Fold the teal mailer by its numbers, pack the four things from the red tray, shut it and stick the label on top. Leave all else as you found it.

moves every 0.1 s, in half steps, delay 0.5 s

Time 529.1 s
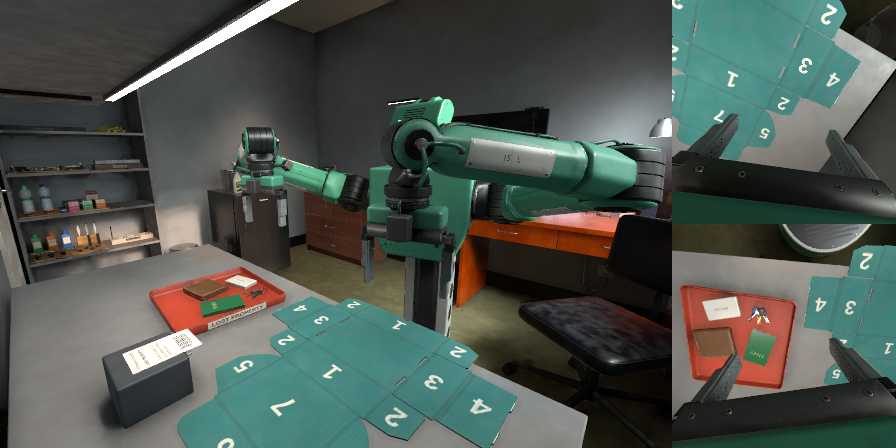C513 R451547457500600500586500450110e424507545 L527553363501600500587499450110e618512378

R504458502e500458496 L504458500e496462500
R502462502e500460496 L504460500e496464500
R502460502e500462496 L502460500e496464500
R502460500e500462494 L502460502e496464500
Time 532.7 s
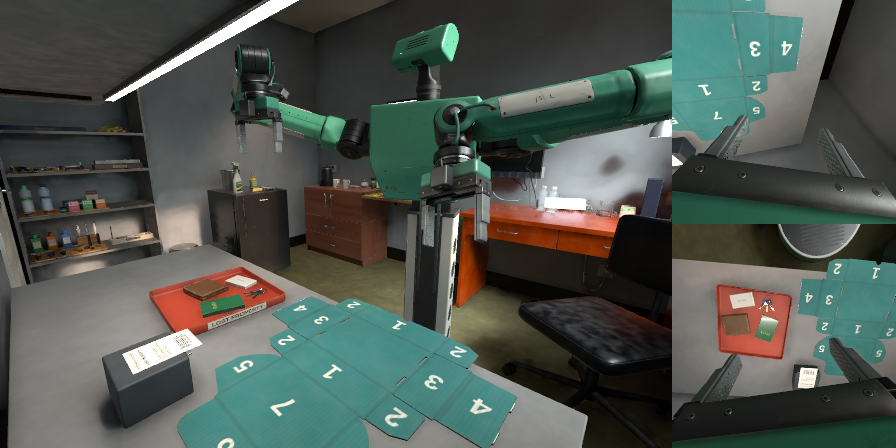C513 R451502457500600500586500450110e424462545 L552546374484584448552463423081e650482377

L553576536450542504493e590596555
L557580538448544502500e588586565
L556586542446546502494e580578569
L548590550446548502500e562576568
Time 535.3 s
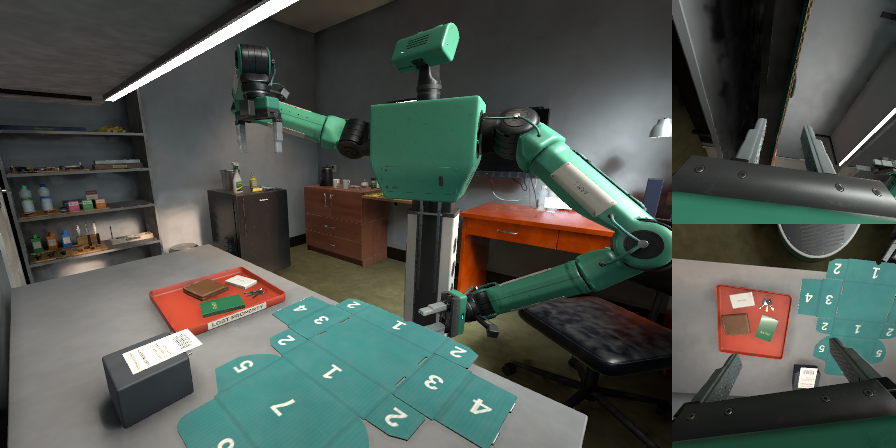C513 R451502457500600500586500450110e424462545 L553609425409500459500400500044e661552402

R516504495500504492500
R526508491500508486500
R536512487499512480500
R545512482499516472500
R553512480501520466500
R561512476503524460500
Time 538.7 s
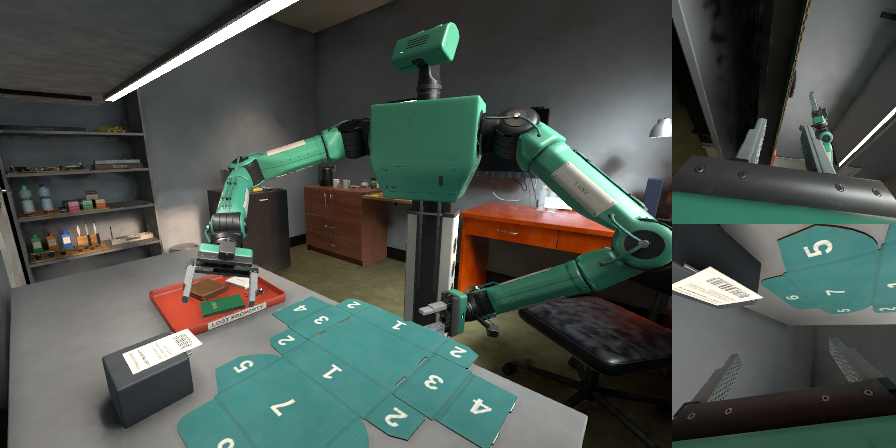C513 R443578388518554418596507525110e424522522 L553609425409500459500400500044e661552402

R570496546552510436500e513524484
R564484542548506442500
R561476538542502446500
R553468534536500453500
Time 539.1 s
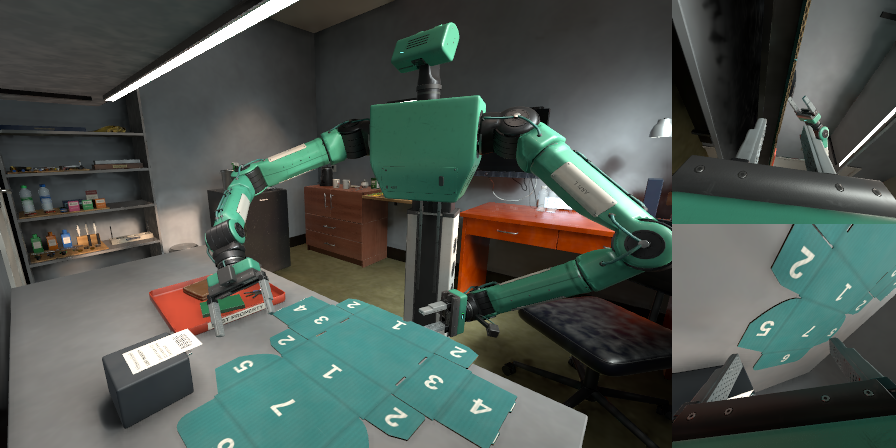C513 R454591398540572443585448495110e427527519 L553609425409500459500400500044e661552402

R543466531533498459500
R535466527527496465500
R531468523521496469500
R523472519517496475500
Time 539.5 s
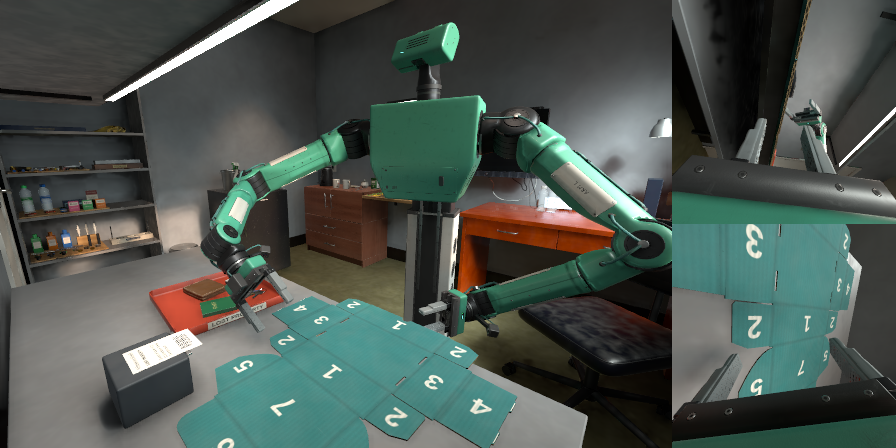C513 R469589407571562466552422465110e429531516 L553609425409500459500400500044e661552402

R514476514513498482500
R508482508508498488500
R506490506504498492500
hold
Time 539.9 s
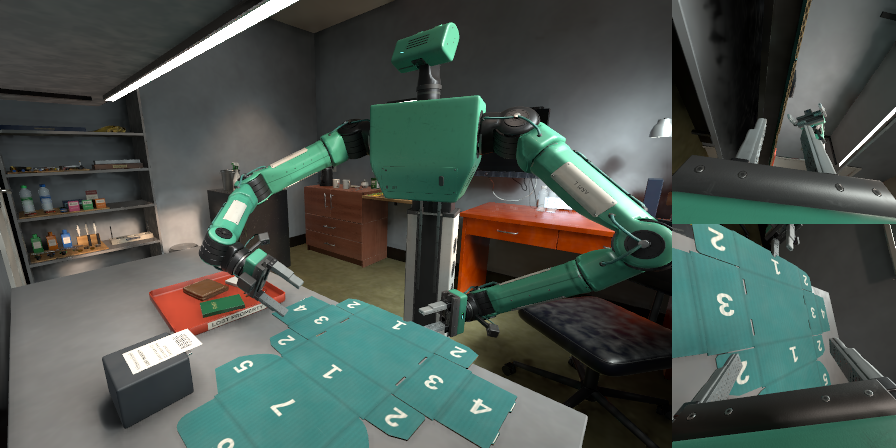C513 R476583411584549477534419453110e430534515 L553609425409500459500400500044e661552402

R502500502500500500500
hold
hold
hold
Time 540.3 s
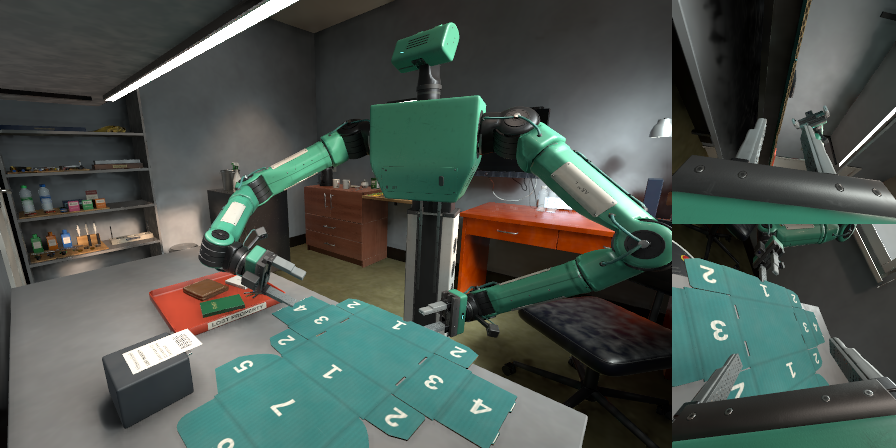C513 R478579413589541481526419448110e431535514 L553609425409500459500400500044e661552402

hold
R502496502
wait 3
R492522504500500496480 L481500483
R482546503498502490460 L465500465
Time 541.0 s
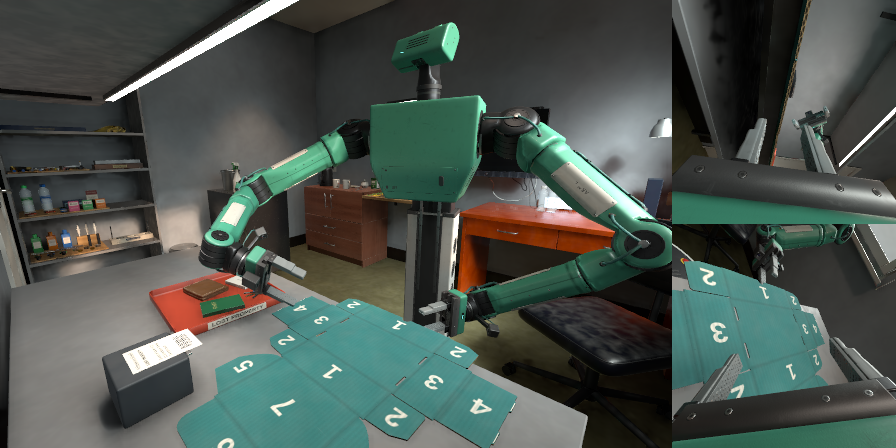C513 R478580413589541481527419448110e431535514 L553609425409500459500400500044e661552402

R484558497498502486460 L461500459
R492550488498502486465 L471500469e478494487
R499546484500502490500 L479498479
R501542484500502492500 L486498488
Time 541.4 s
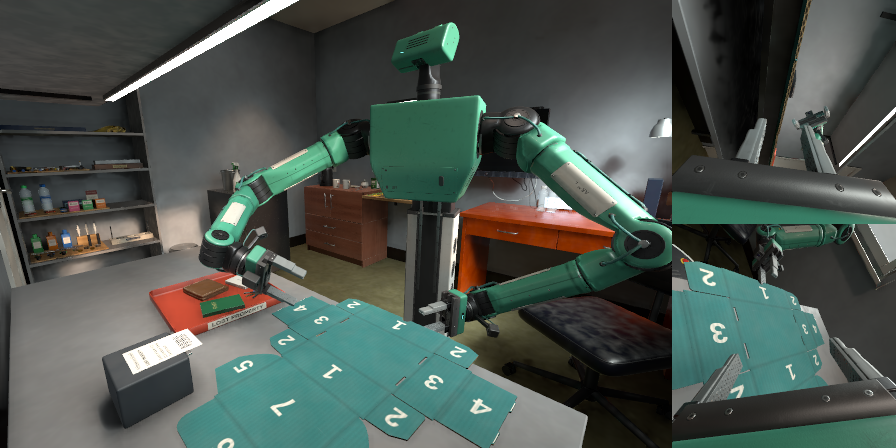C513 R478581413589541481526419448104e431535514 L552609424409500459500400500044e660552401

R504528490 L494498494
R502508498500500498500
hold
L502498502500500500485
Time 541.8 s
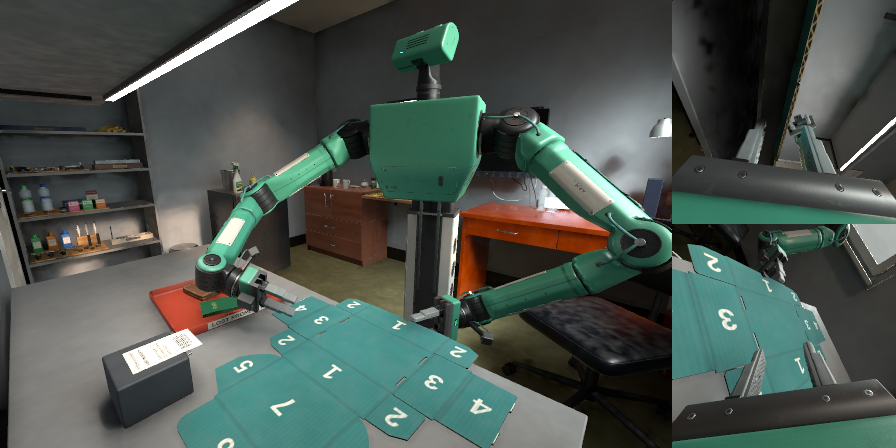C513 R475592411593532479518416449048e437543510 L545609417409500459500400500044e656552399

hold
hold
hold
L500500502500500500486
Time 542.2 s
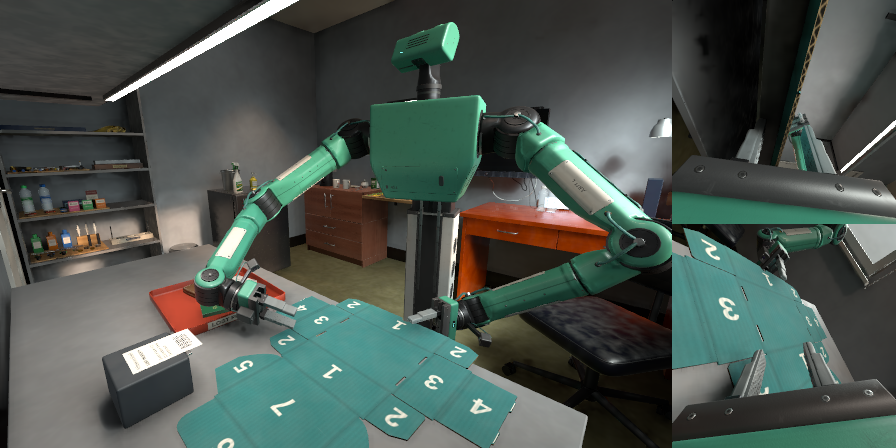C513 R475596410593529479515416449048e439546507 L544609416409500459500400500044e655552399

hold
L500498502500500500485
hold
L502496500
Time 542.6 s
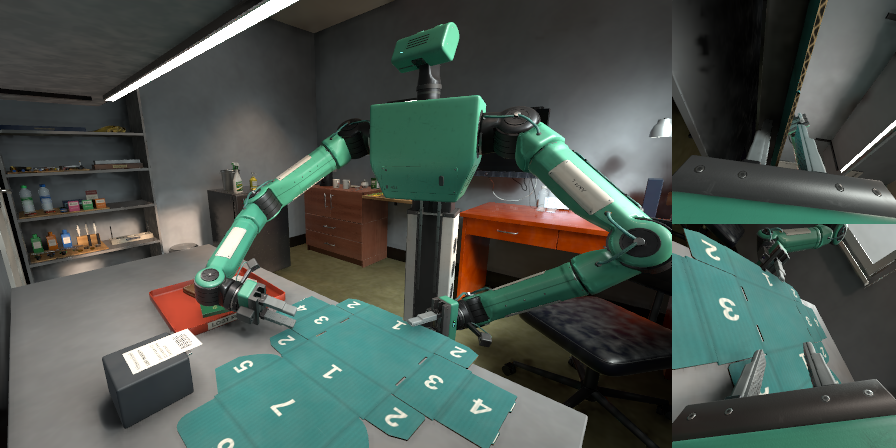C513 R475596410593530479515416449048e439546507 L544609416409500459500400500029e655551399

L508490500502500500500
L514480502504500498500
L518472501506500496500
L522464501506500494500
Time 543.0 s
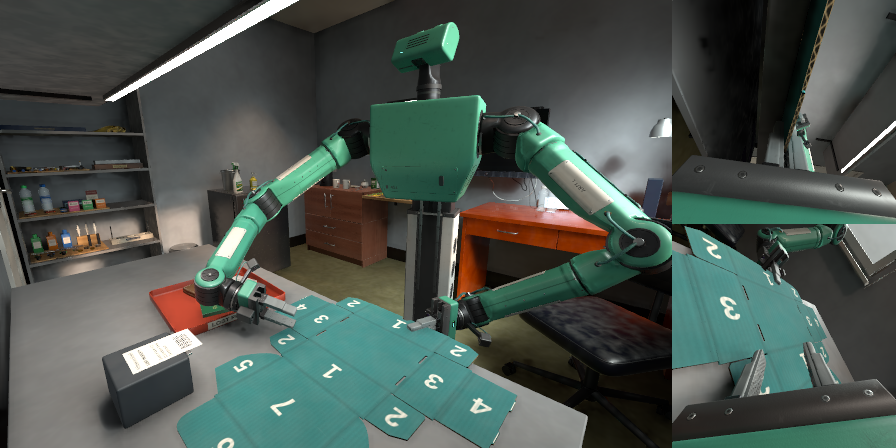C513 R475596410593530479515416449048e439546507 L543609416409500459500400500003e655552399

L530454499508500492500
L536446499510498492500e546448486
L542436497512498490500
L544430498514498488500
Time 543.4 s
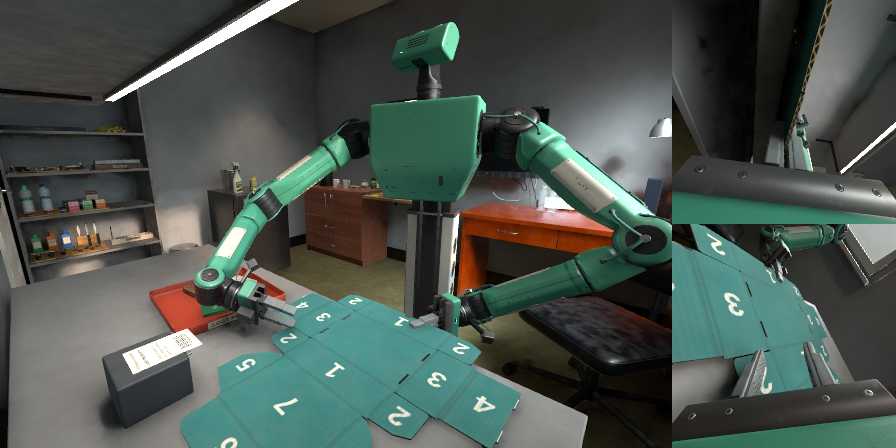C513 R475596410593530479515416449048e439546507 L546606416409503459497400497003e659549398

L544430498514500490500
L542434499512500490500
L536442497510500490500e548438504
L530450497508498492500e540446505
